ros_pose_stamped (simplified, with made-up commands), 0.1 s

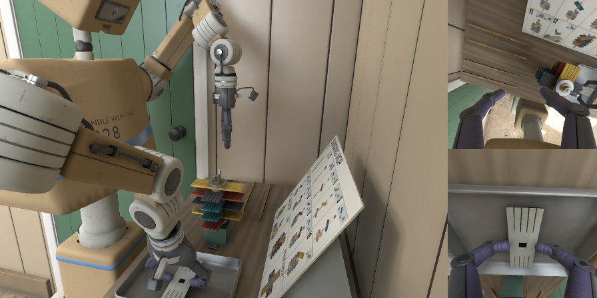R 309 -155 14, 1 34 -94, -100 2 0, 37, tips 0 -27 130, 0 27 130. L 324 157 243, 0 0 -100, 33 -94 0, 60, tips 0 39 146, 0 -38 147. Base. Camera 522 -631 465, -24 93 -29, 97 25 0
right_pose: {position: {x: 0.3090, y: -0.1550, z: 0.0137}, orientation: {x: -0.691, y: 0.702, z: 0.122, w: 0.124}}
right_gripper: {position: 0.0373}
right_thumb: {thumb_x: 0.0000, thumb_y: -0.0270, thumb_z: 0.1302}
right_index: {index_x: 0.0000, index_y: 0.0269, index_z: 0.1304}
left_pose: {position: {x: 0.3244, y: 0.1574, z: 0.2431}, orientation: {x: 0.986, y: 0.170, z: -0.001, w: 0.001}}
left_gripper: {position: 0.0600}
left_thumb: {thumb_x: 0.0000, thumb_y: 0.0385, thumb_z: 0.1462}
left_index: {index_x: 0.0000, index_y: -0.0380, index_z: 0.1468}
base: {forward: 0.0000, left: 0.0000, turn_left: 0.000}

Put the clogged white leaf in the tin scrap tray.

right_pose: {position: {x: 0.3091, y: -0.1552, z: 0.0064}, orientation: {x: -0.690, y: 0.702, z: 0.121, w: 0.126}}
right_gripper: {position: 0.0223}
right_thumb: {thumb_x: 0.0000, thumb_y: -0.0250, thumb_z: 0.1293}
right_index: {index_x: 0.0000, index_y: 0.0237, index_z: 0.1292}
left_pose: {position: {x: 0.3241, y: 0.1574, z: 0.2430}, orientation: {x: 0.986, y: 0.170, z: -0.001, w: 0.001}}
left_gripper: {position: 0.0604}
left_thumb: {thumb_x: 0.0000, thumb_y: 0.0393, thumb_z: 0.1463}
left_index: {index_x: 0.0000, index_y: -0.0388, index_z: 0.1468}
base: {forward: -0.0001, left: 0.0001, turn_left: 0.000}
